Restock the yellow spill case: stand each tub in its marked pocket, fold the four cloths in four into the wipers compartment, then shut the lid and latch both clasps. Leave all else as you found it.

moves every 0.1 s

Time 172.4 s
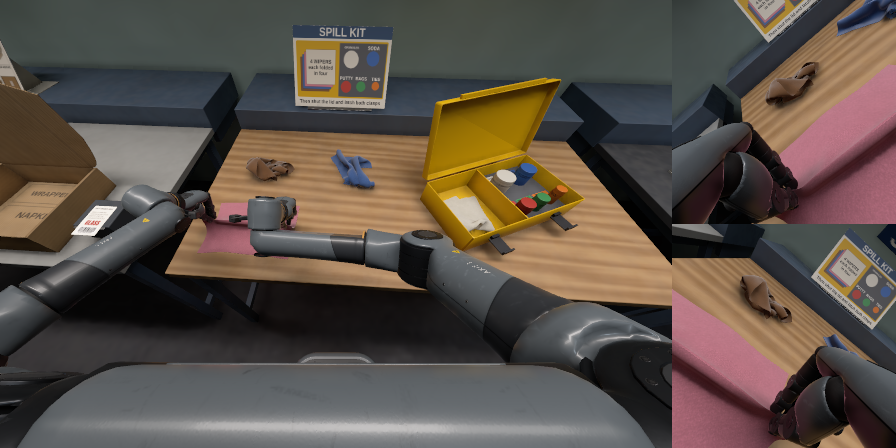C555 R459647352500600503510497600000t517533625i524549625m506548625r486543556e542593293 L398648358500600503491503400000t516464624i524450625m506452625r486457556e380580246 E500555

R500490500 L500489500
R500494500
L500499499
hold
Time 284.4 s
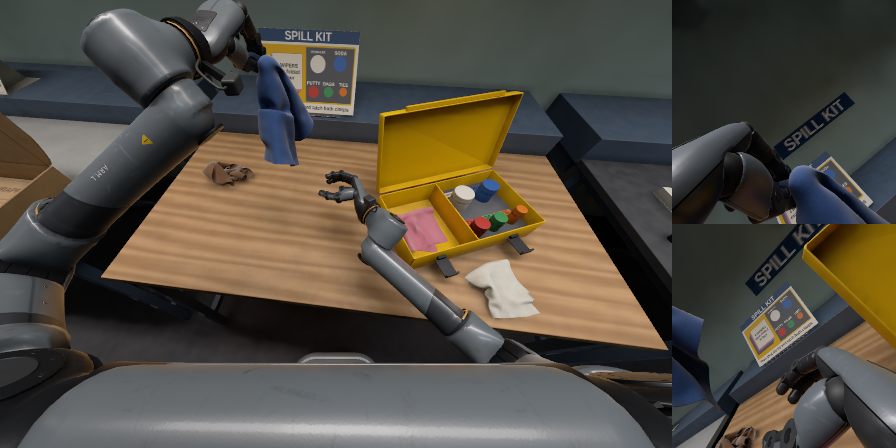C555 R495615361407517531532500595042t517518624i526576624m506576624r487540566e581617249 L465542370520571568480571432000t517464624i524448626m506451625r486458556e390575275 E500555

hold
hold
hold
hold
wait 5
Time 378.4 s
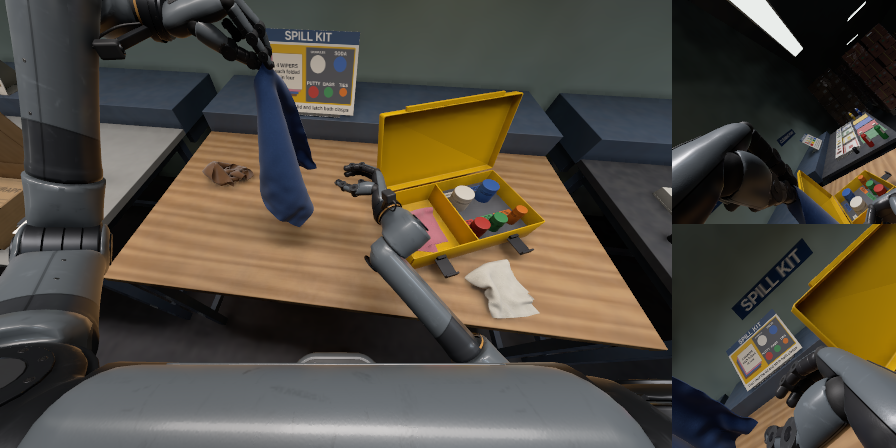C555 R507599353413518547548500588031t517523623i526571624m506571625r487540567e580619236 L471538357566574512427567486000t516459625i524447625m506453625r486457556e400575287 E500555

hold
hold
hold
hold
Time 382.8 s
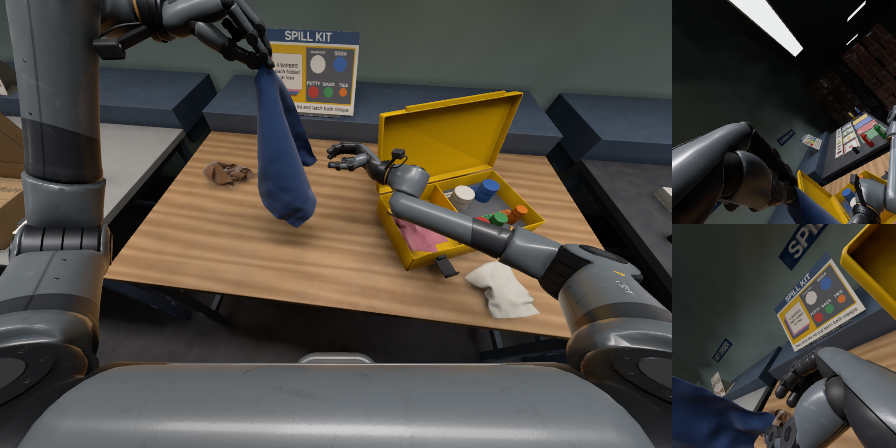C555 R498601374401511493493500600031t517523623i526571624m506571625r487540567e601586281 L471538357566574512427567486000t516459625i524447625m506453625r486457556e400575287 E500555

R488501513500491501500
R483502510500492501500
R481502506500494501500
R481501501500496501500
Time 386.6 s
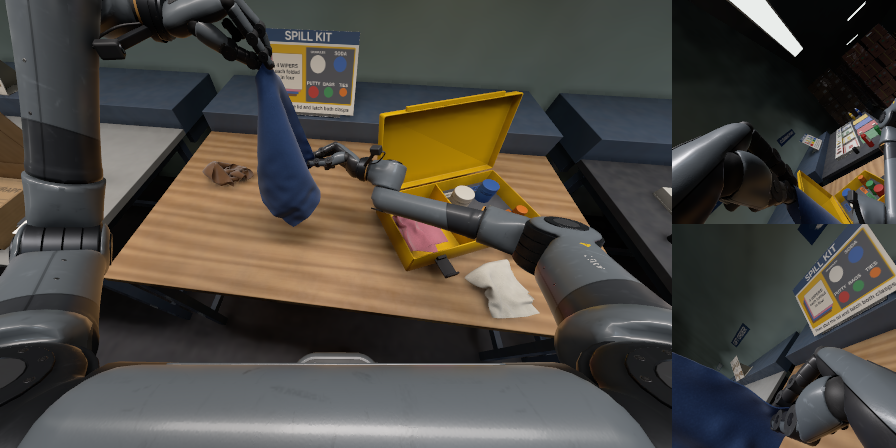C555 R484602373402509480480500598000t516537624i524549624m506547625r487540562e592582292 L471538357566574512427567486000t516459625i524447625m506453625r486457556e400575287 E500555

Rr500500497
hold
Rr500501497
hold
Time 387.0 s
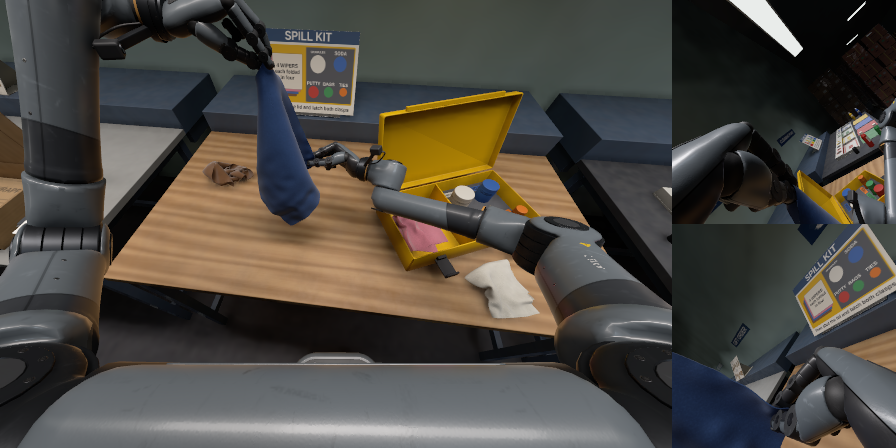C555 R484602373402509480480500598000t516537624i524548624m506547625r487541559e592582292 L471538357566574512427567486000t516459625i524447625m506453625r486457556e400575287 E500555

hold
Rr500501499
hold
Rr500501499
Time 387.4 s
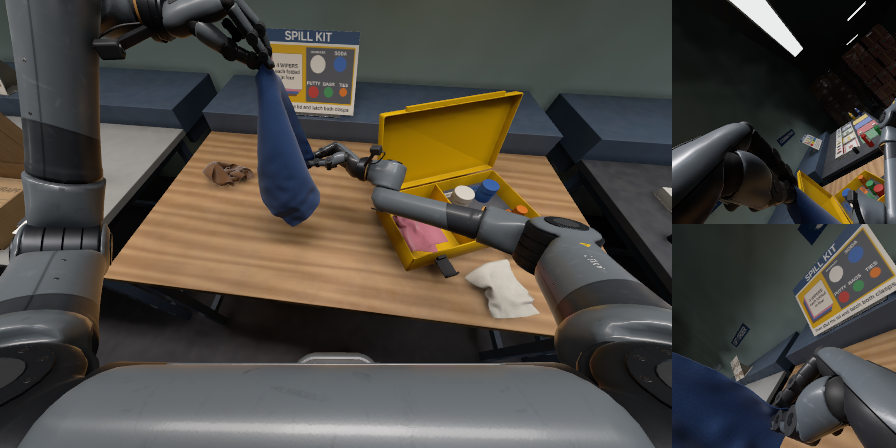C555 R484602373402509480480500598000t516537624i524548624m506547625r487542557e592582292 L471538357566574512427567486000t516459625i524447625m506453625r486457556e400575287 E500555

hold
hold
hold
R501499499501500499500 L499500500
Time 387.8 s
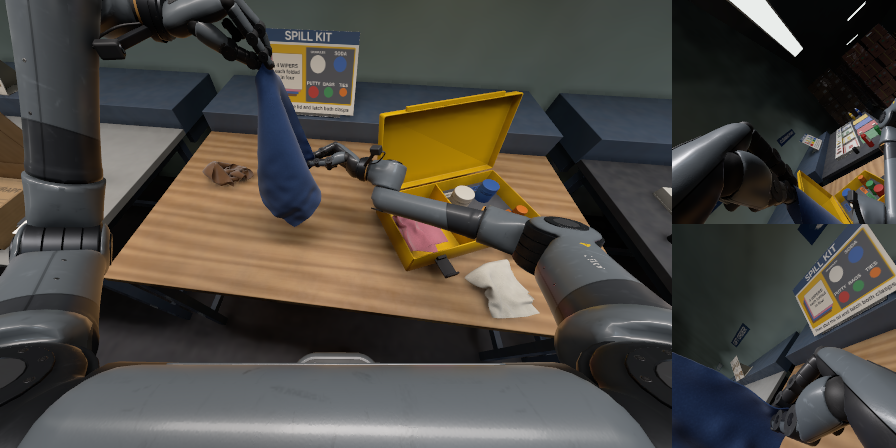C555 R484602373402509480480500598000t516537624i524548624m506547625r486543556e592582292 L471538357566574512427567486000t516459625i524447625m506453625r486457556e400575287 E500555

R502498499502501497500 L498501502
R503496498504502495500 L497502503
R504495497506503494500 L496503503
R505493496507503492500 L495503504
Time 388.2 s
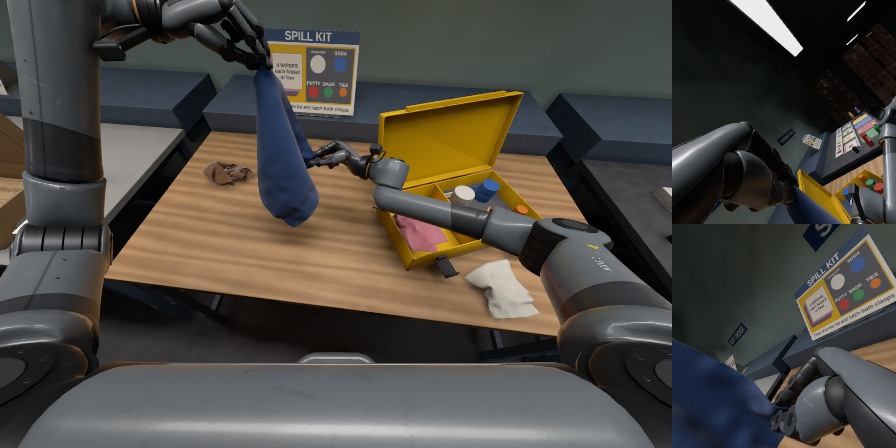C555 R485601373403516484483496598000t516537624i524548624m506547625r486543556e594582290 L470539358566574512427567486000t516459625i524447625m506453625r486457556e400575287 E500555

R505493495508503491500 L495504505
R506492496508504490500 L493504507
R506492496508504490500 L492505508
R506493495508504491500 L491506508
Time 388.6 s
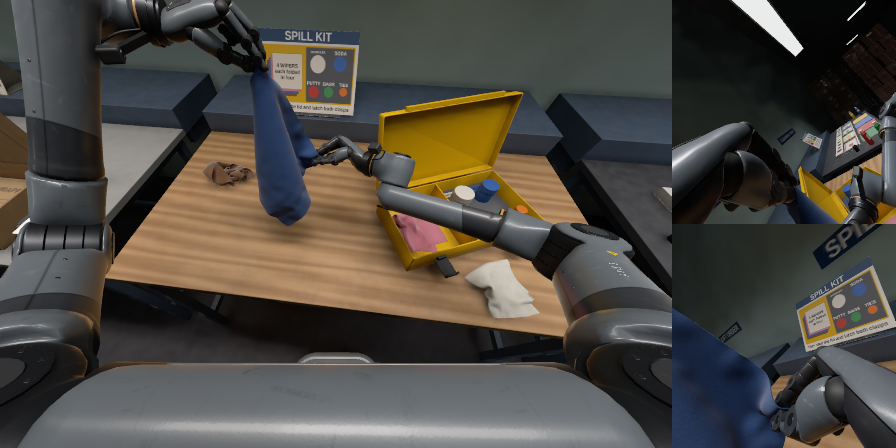C555 R488598371406532492487486598000t516537624i524548624m506547624r486543556e599581288 L467541361566574512427567486000t516459625i524447625m506453625r486457556e401575287 E500555

R505493494508504491500 L491507509
R505493495508504490500 L490507510501500500500
R505493495508504490500 L490508510501501500500
R505493495508504490500 L491510510501501500500
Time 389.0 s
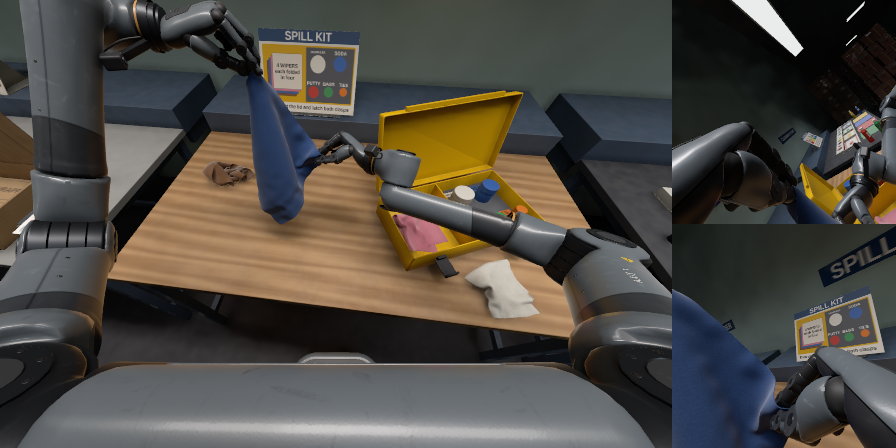C555 R490596369411546503491476597000t516537624i524548624m506547624r486543556e602581285 L463544366566574512427567487000t516459625i524447625m506453625r486457556e402575288 E500555

R505493494507504491500 L492511509501501499500
R506493493507504491500e508493497 L492511509502501499500
R506493493508504490500 L492511509502502499500
R505493494507505490500 L494512509503502499500
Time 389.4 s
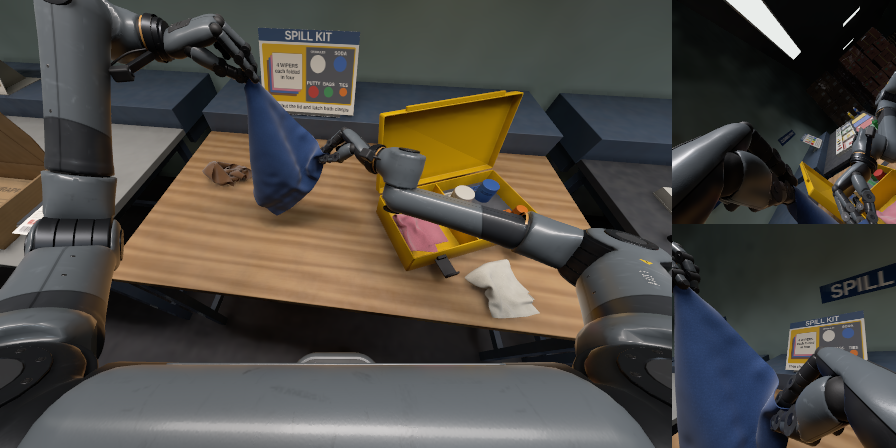C555 R493593367419557514493466594000t516537624i524548624m506547624r486543556e605578283 L459549370567573512428568491000t516459625i524447625m506453625r486457556e403576289 E500555

R505493494507505490500 L495513508503502498500
R505493493507505490500 L496515507503503498500
R506493492507506490500 L496515507504503498500
R506493492506506490500 L498515506504503498500
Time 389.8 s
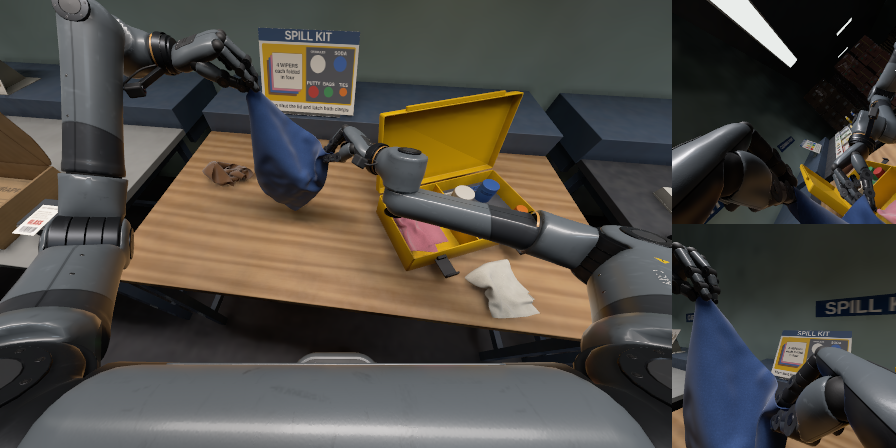C555 R496590365430566527495457590000t516537624i524548624m506547624r486543556e607575282 L457555373570570513430571497000t516459625i524447625m506453625r486457556e406577291 E500555

R506494492506506490500 L499515505504503498500
R507494492505507490500 L500515505504503498500
R507493491505508491500e502490503 L500514504504504497500
R506493491505508491500 L500514504504504497500
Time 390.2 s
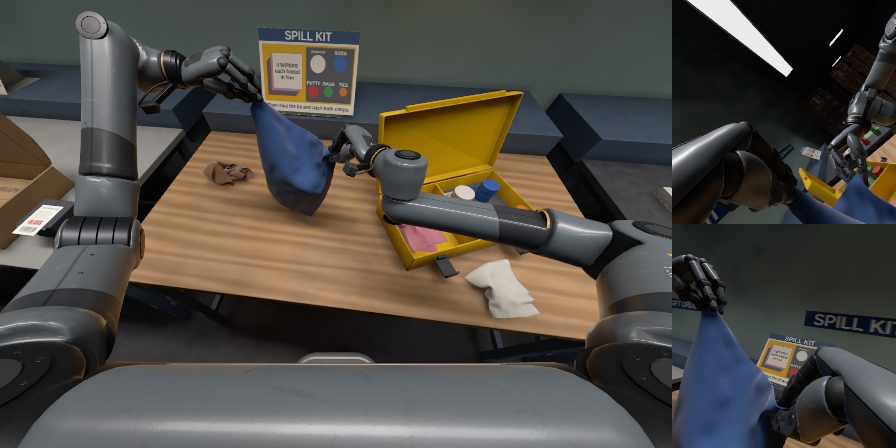C555 R499588362444573540498450587000t516537624i524548624m506547624r486543556e609572283 L457561375573567514432573505000t516459625i524448625m506452625r486457556e409579292 E500555

R507494490504508490500 L500514504504503498500
R507493490503508490500 L500513504504503498500
R507493490502508490500 L500513503504504498500
R507493490501509490500 L501514503504504497500
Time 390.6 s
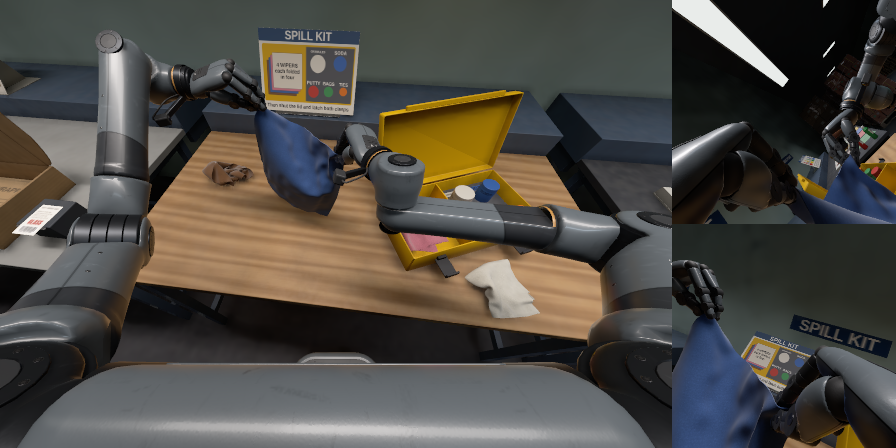C555 R503585358458577549501447585000t516537624i524548624m506547624r486543556e608569285 L457567377576564514435575512000t516459625i524448625m506452625r486457556e411579293 E500555

R508494489501510490500 L501514504504503497500
R508494489500510491500 L500513504504503498500
R507494489499509491500 L500512503504503498500
R507493489498509491500 L501511503503503498500
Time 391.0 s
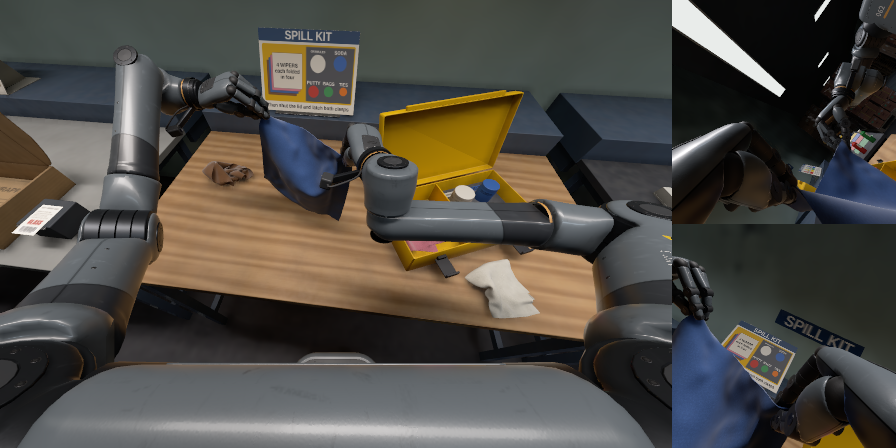C555 R507583354476581554505445584000t516537624i524548624m506547624r486543556e605567288 L457572378579560514439577520000t516459625i524448625m506452625r486457556e414579295 E500555

R508494489498510491500e488493513 L501510503503503499500
R508494490497510491500 L500509503503502499500
R507495490496510491500 L500508502502502499500
R506495491496509492500 L501506501502502499500
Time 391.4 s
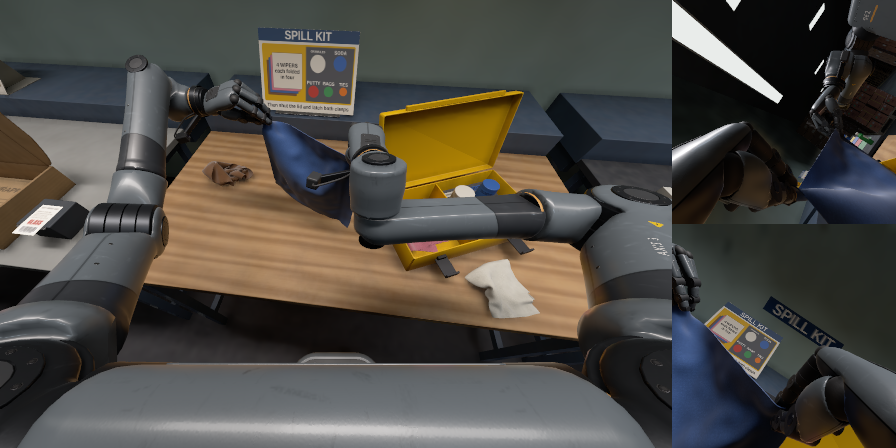C555 R511580349497585553511448585000t516538624i524549624m506547624r486543556e600565294 L458577380581557513442577525000t516459625i524448625m506452625r486457556e417577297 E500555

R505496493497507494500 L501505501502501499500
R504497495498505496500 L500504501
R503498496498504497500 L500502501501501499500
R501498498499502498500
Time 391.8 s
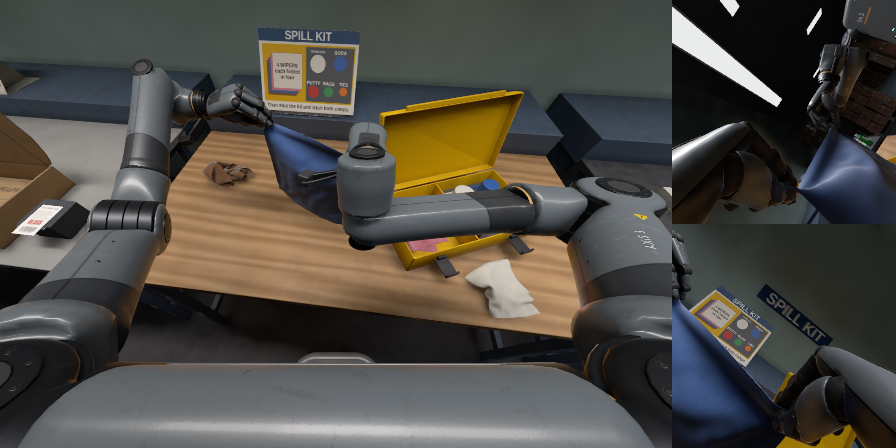C555 R513579346507587549514450586000t516538624i524549624m506547624r486543556e596565297 L458579380582556513443577528000t516459625i524448625m506452625r486457556e418577298 E500555

L500500500500500500500
hold
R500500499
hold
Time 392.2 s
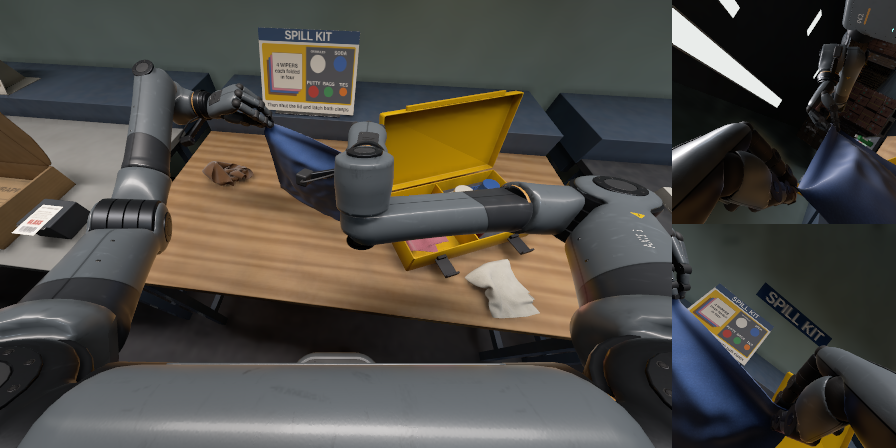C555 R513579346508587549514450586000t516538624i524549624m506547624r486543556e596565297 L458579380582556513443577528000t516459625i524448625m506452625r486457556e418577298 E500555

hold
hold
hold
hold
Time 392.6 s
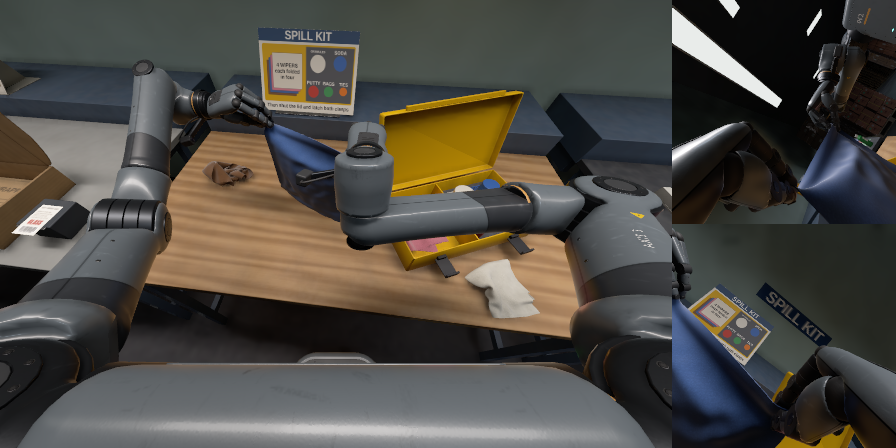C555 R513579346508587549514450586000t516538624i524549624m506547624r486543556e596565297 L458579380582556513443577528000t516459625i524448625m506452625r486457556e418577298 E500555

hold
hold
hold
hold
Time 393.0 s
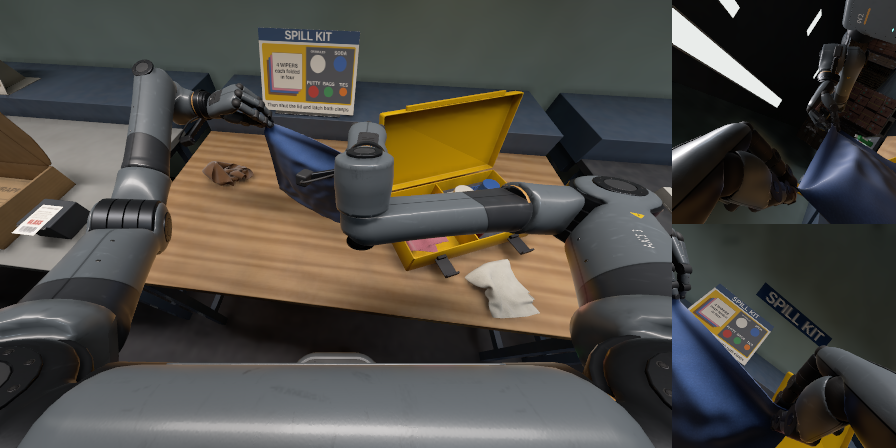C555 R513579346508587549514450586000t516538624i524549624m506547624r486543556e596565297 L458579380582556513443577528000t516459625i524448625m506452625r486457556e418577298 E500555

hold
hold
hold
hold
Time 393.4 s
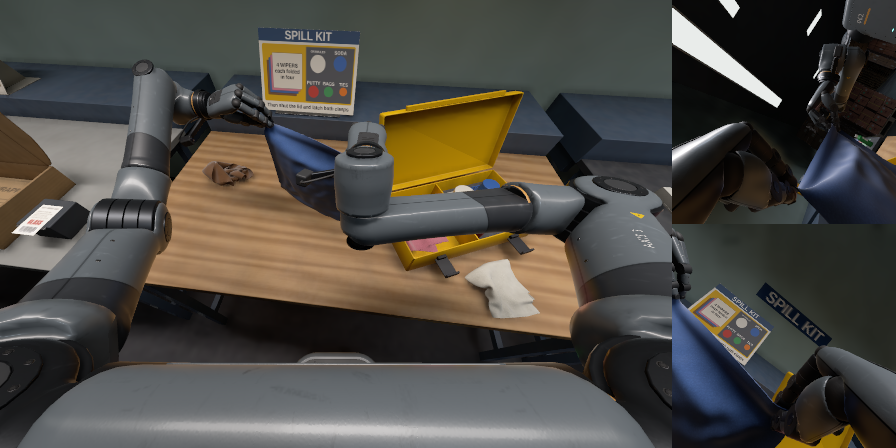C555 R513579346508587549514450586000t516538624i524549624m506547624r486543556e596565297 L458579380582556513443577528000t516459625i524448625m506452625r486457556e418577298 E500555

hold
hold
hold
hold
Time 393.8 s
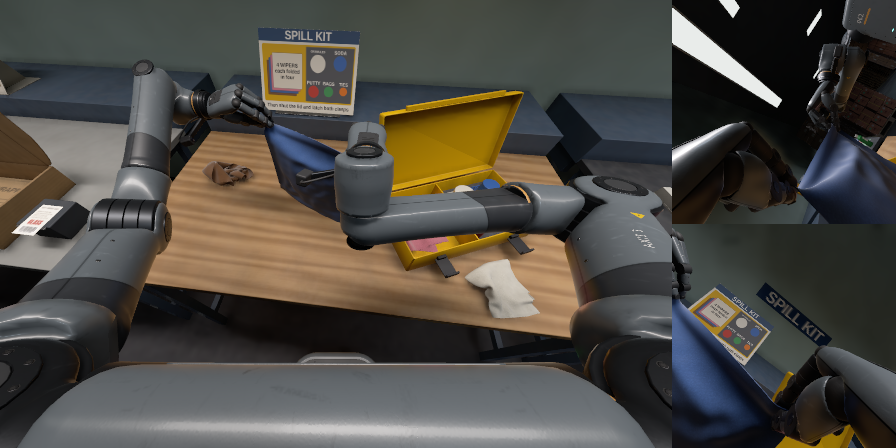C555 R513579346508587549514450586000t516538624i524549624m506547624r486543556e596565297 L458579380582556513443577528000t516459625i524448625m506452625r486457556e418577298 E500555

hold
hold
R500505498 L499505499
R499510497 L499510497
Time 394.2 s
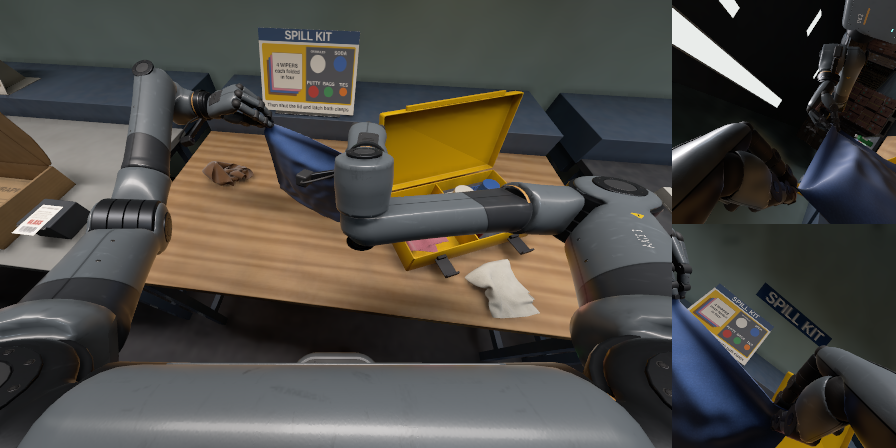C555 R513580346508587549514450586000t516538624i524549624m506547624r486543556e596565297 L458580380582556513443577528000t516459625i524448625m506452625r486457556e418577298 E500555

R497516495 L498517496
R496521494 L498521494
R495523492e497509499 L497524492e496510492
R494523489499500500500e495508500 L496524491
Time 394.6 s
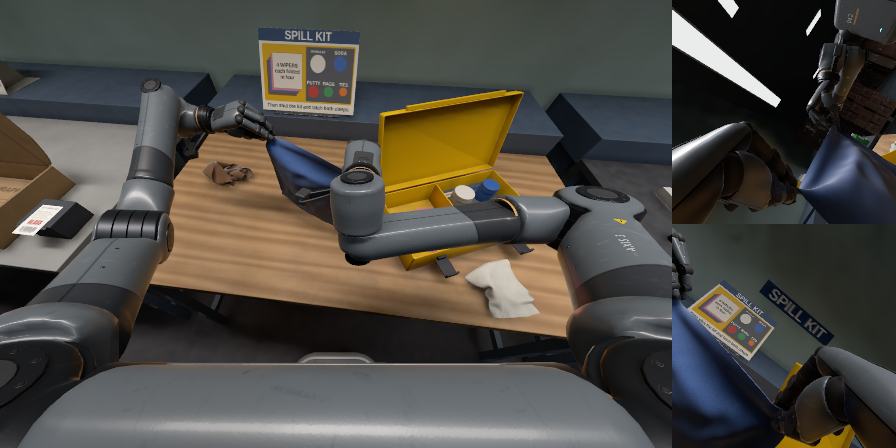C555 R512587344508587549514450586000t516538624i524549624m506547624r486543556e595569296 L457587378582556513443577528000t516459625i524448625m506452625r486457556e417581296 E500555

R492521486498500500500 L493521488500500501500
R491519485497499500500 L491519485499500502500
R490517484496499501500 L489517484
R490516483496499501500 L489517483499500501500
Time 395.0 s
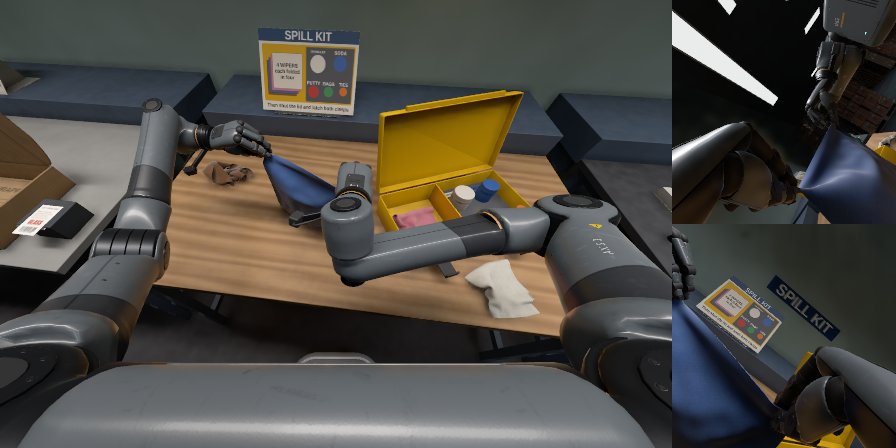C555 R509596338508588546514453587000t516538624i524549624m506547624r486543556e592574296 L454597373581557513442577527000t516459625i524448625m506452625r486457556e414588290 E500555

R490517483496500500500 L490517483499500502500
R490518484496500500500 L490518483
R490517484496499501500e490509500 L489518483499500501500
R490517484496499501500 L489517483499499501500
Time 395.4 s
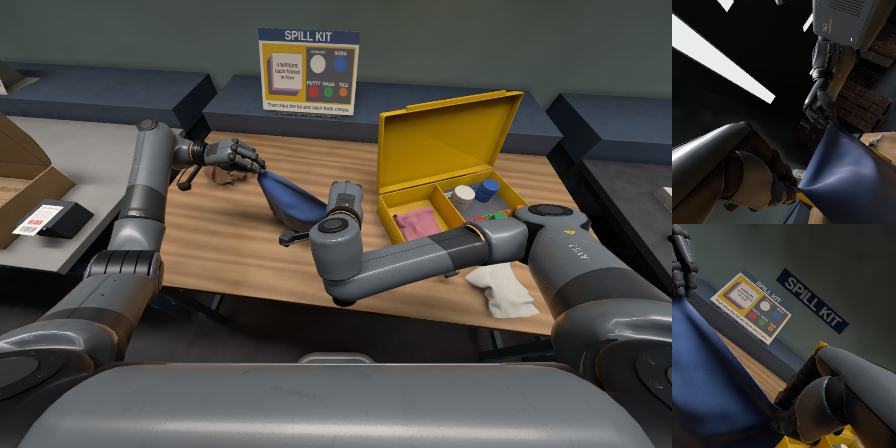C555 R504604331507591541514458590000t516538624i524549624m506547624r486543556e587579296 L450604365580559512440576526000t516459625i524448625m506452625r486457556e411593282 E500555

R490517483496499500500 L490517484499499502500
R490518483497500500500 L490517483
R490517484497500500500 L490517483500500501500
R490517484496499501500 L489518484499500502500
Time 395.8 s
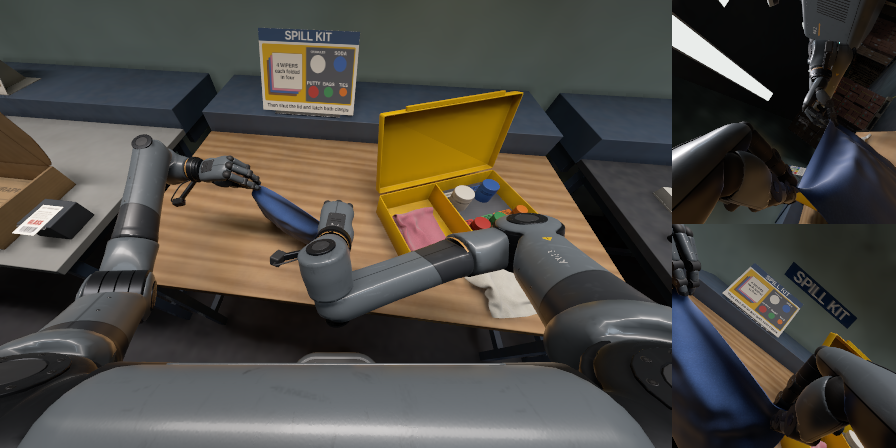C555 R499612323506593536513463592000t516538624i524549624m506547624r486543556e582584295 L444613357578561513438575525000t516459625i524448625m506452625r486457556e408598275 E500555

R490517483496499501500e491509498 L489518484
R490517483496499501500 L490517483499500501500
R490517483496499500500 L490517483499500501500e492504485
R491518484496500500500 L490517483499500502500
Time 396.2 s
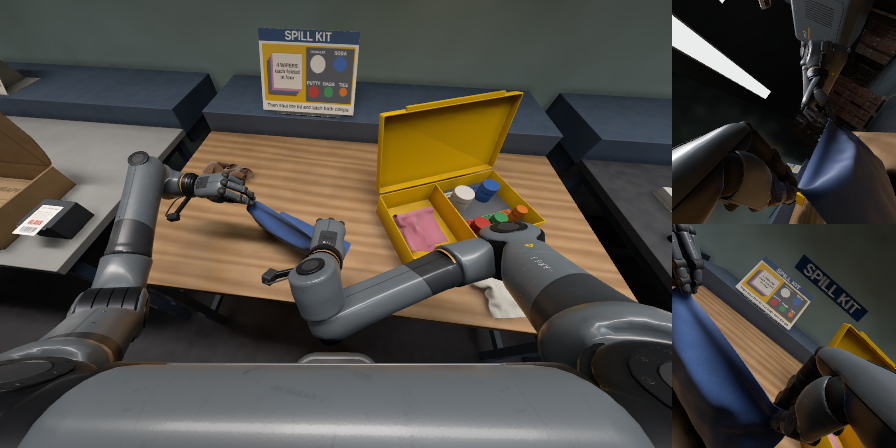C555 R495620315504595531512469594000t516538624i524549624m506547624r486543556e578589294 L440621350577563512436574523000t516459625i524448625m506452625r486457556e405600268 E500555

R490517484496500500500 L489517483
R490517483496499501500 L489518483499500502500
R490517484497499501500 L490518484
R490517484497499501500 L490517484499500501500
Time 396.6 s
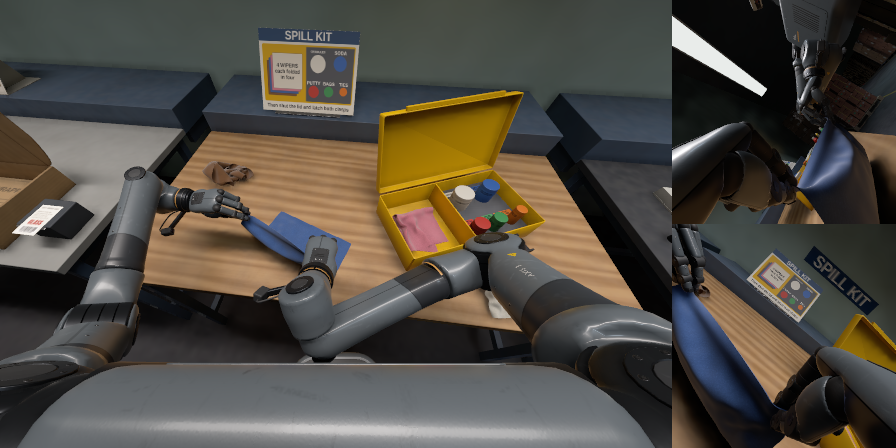C555 R491627309504596526512474596000t516538624i524549624m506547624r486543556e574594291 L436628343575565511435572523000t516459625i524448625m506452625r486457556e403602262 E500555

R491517484496499501500e490508495 L490516484499500502500
R492516485496500500500e491507496 L490516485
R493512488497500500500 L493512488
R495508492 L495508492
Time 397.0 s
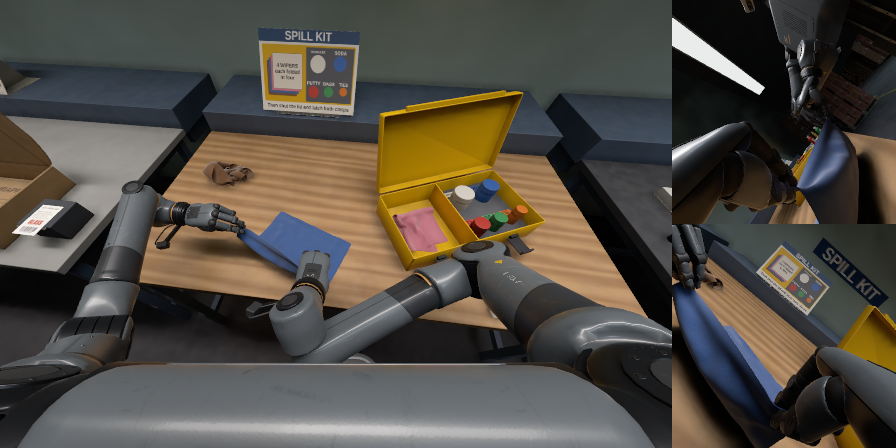C555 R487634302503598521512479597000t516538624i524549624m506547624r486543556e570598290 L432635336574566511433571522000t516459625i524448625m506452625r486457556e402604258 E500555

R498504496 L498504496500500501500
L499501499
hold
hold
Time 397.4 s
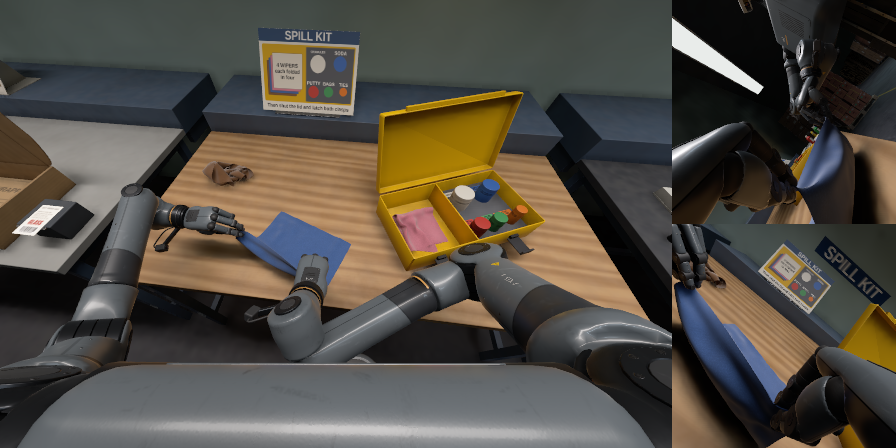C555 R486635301503598521511479597000t516538624i524549624m506547624r486543556e569599289 L431636335574567511433571522000t516459625i524448625m506452625r486457556e402604257 E500555

hold
R503499505498500500500 L502499504498499501500
R506498510497500501500 L505499509497498502500
R509497516496500501500 L508498514496498503500
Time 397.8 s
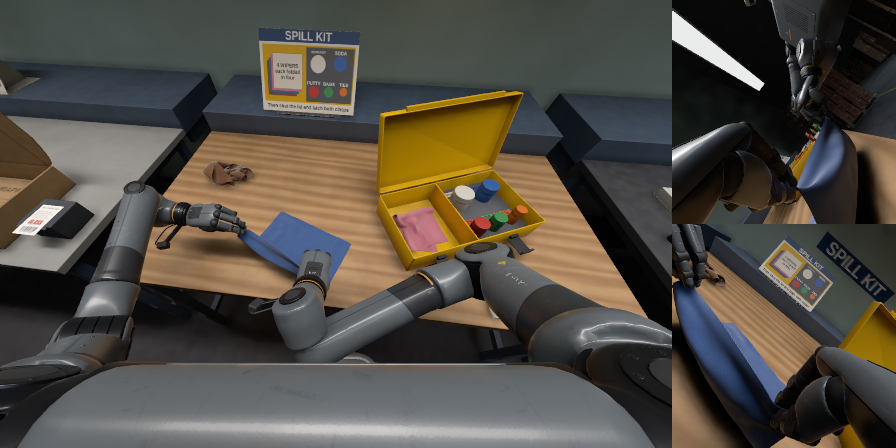C555 R487635304502598518512482598000t516538624i524549624m506547624r486543556e572598289 L432636337572568510431570519000t516459625i524448625m506452625r486457556e402604258 E500555

R512497521494500501500 L511497517495498504500
R513497523493501501500e519490503 L512497520494498505500
R514498524493501501500e518489502 L512498521494497506500
R514500524493501501500e517491500 L512500521494497506500
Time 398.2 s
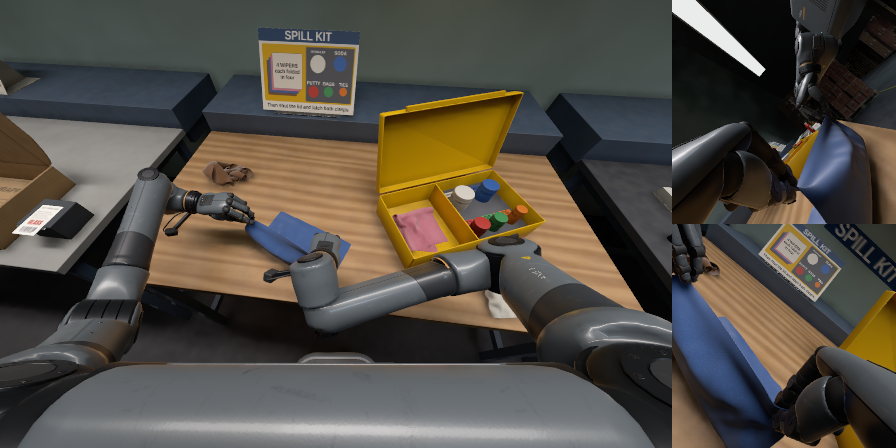C555 R493634314501600508513492599000t516538624i524549624m506547624r486543556e579594290 L437635346567574506426566510000t516458625i524448625m506452625r486457556e404602264 E500555

R514503524493502501500e516493499 L513502521495497506500
R513507523493502501500e513494498 L513505521496496505500
R513510523493502501500e512495498 L512508520496496505500
R513512523493503501500e510496498 L512511519497496506500
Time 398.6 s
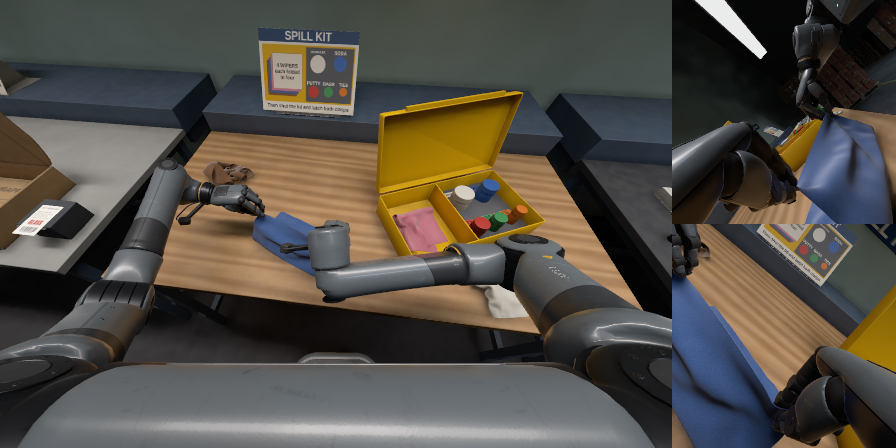C555 R498637322500600498516502599000t516538624i524549624m506547624r486543556e585591289 L442638354562579503421561503000t516458625i524447625m506452625r486457556e407600272 E500555

R512513521492503502500e508497498 L511512519497496506500
R512515520493503502500 L511513518498496505500
R512517519493503501500 L511514517498496505500
R511518517494503501500 L509516515499496505500
